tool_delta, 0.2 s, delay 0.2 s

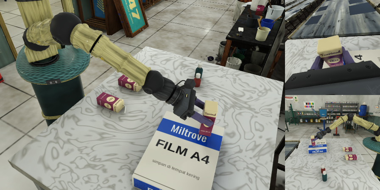R 221 523 523, 85 47 -23, -26 0 -97, 52. Camera 679, 0 63 77, 100 0 0

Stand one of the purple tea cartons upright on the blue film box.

R496498501500500500490
